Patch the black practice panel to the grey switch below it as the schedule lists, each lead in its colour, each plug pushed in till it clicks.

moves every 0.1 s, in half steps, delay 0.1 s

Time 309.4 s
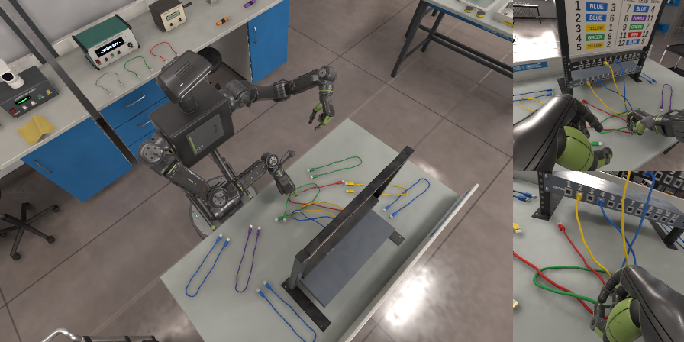C560 R528825407531594513538500407000t518544606i518560606m507545562r490543556l478542551e441779378 L551759456446576465446500584014t515473624i515433626m506457574r490459566l478460559e515773520

R493530503
R496520499
R498512500
hold
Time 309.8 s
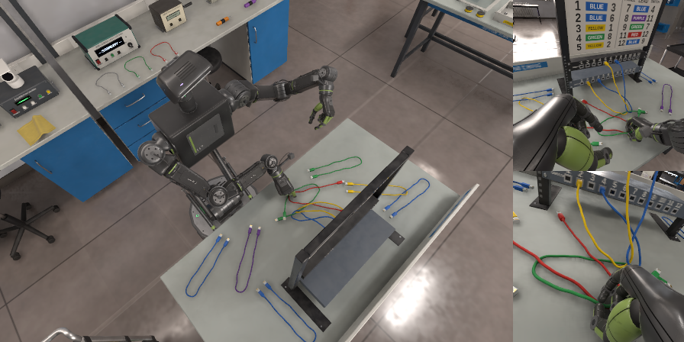C560 R527831408531594513537500407000t518544606i518560606m507545562r490543556l478542551e440781380 L551759456446576465446500584014t515473624i515433626m506457574r490459566l478460559e515773520

hold
hold
hold
hold
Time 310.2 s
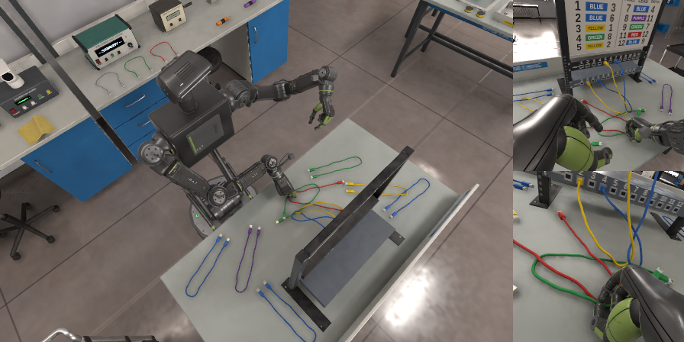C560 R527831408531594513537500407000t518544606i518560606m507545562r490543556l478542551e440781380 L551759456446576465446500584014t515473624i515433626m506457574r490459566l478460559e515773520

R498490498
R500480498500502500500
R505462497500506500500
R507446497500508500500
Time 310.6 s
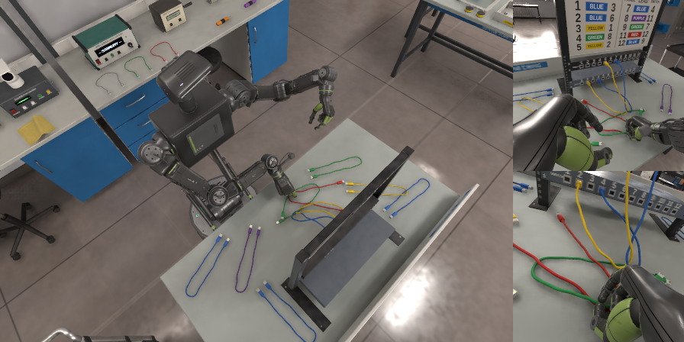C560 R528827407531594512535501406000t518544606i518560606m507545562r490543556l478542551e441779380 L551759456446576465446500584014t515473624i515433626m506457574r490459566l478460559e515773520

R507436497500510500500
R506434499500512500500e526466500
R502436500500514500500e533450493
R500440500500514500500e533446493
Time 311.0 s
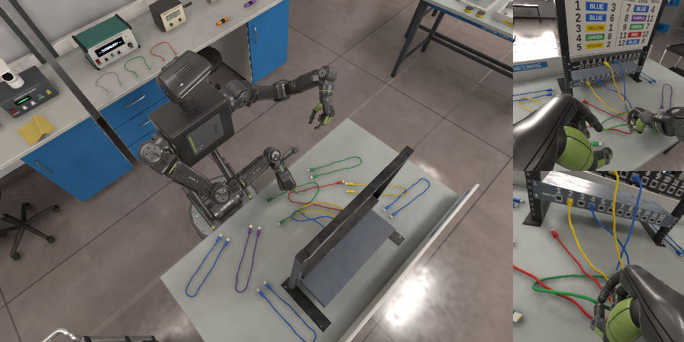C560 R529814407533594510527501404000t518544606i518560606m507545562r490543556l478542551e446772379 L551759456446576465446500584014t515473624i515433626m506457574r490459566l478460559e515773520

R495458503500512500500e524460500
R489482508500508500500e514478504
R486512512e505492505
R486536512500498500500e499506506
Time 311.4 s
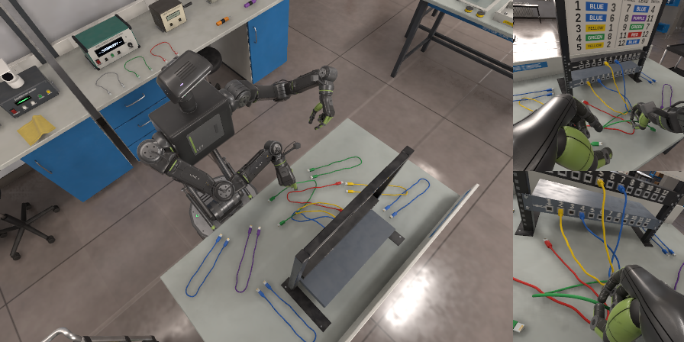C560 R528810408533594508521501402000t518544606i518560606m507545562r490543556l478542551e449767378 L551759456446576465446500584014t515473624i515433626m506457574r490459566l478460559e515772520

R488550510500496500500e495518509
R488552510500496500500e495514509
R484548512500496500500e495512507
R482540513500494500500e493514507
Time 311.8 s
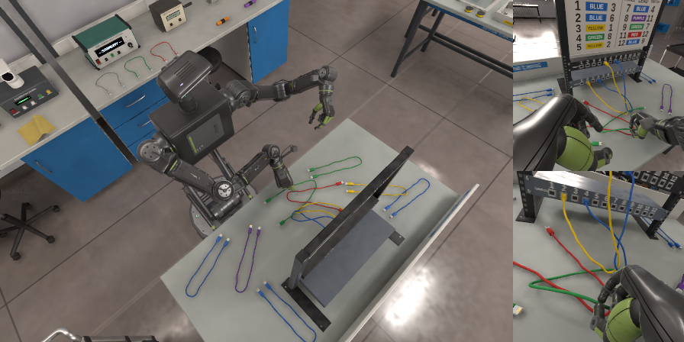C560 R526822411533594509524501403000t518544606i518560606m507545562r490543556l478542551e448770379 L551759456446576465446500584014t515474624i515433626m506457574r490459566l478460559e515772520

R478536515e491518507
R477530517500496498500e491516507
R480524513e495510505
R485520508500498500500e499502504
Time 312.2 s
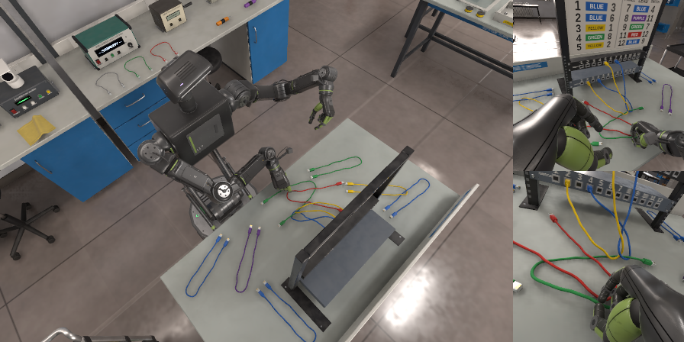C560 R522829414533594510527500404000t518544606i518560606m507545562r490543556l478542551e446773380 L551759456446576465446500584014t515474624i515433626m506457574r490459566l478460559e515772520

R491514505e501500504
R494508501
R496502501
hold
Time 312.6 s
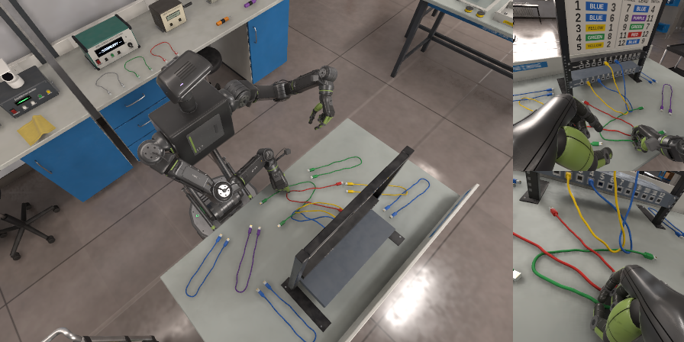C560 R521832415532594510527501404000t518544606i518560606m507545562r490543556l478542551e445774380 L551759456446576465446500584014t515473624i515433626m506457574r490459566l478460559e515773520

hold
hold
Rt500504497m500500501r500500501l500500501
Rt500497499i500500501m500499505r500499502l500500503
Rt500489501i500503501m500499506r500498505l501498506
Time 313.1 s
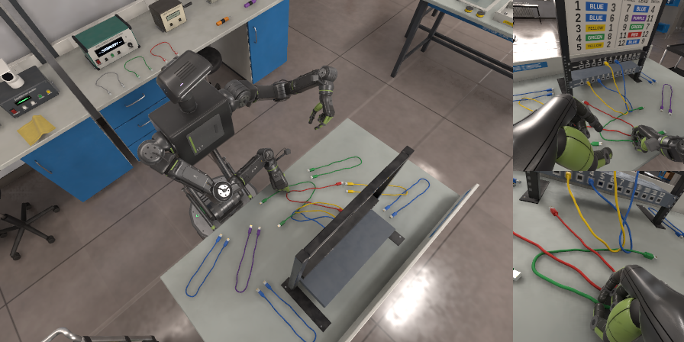C560 R521831415532594510527501404000t518544606i518560606m506545563r490543556l478542551e445774380 L551759456446576465446500584014t515473624i515433626m506457574r490459566l478460559e515773520

Rt499487500i499504501m500498508r500498508l501498505
Rt499488501i499504501m500499507
Rt500494500m500500506r500499505l500500502
Rr500500502l500500502
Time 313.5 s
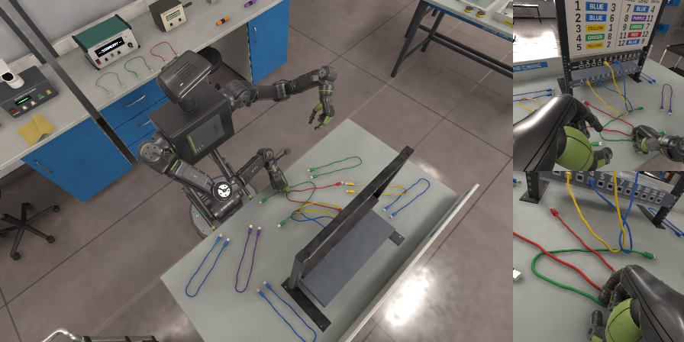C560 R521831415532594510527501404008t517531607i518564608m507543572r490541564l478540557e445774380 L551759456446576465446500584014t515473624i515433626m506457574r490459566l478460559e515773520

Rr500500502
Rr500500501
Rl501500501
hold
Rl501499501
hold
R498494500
R496486499
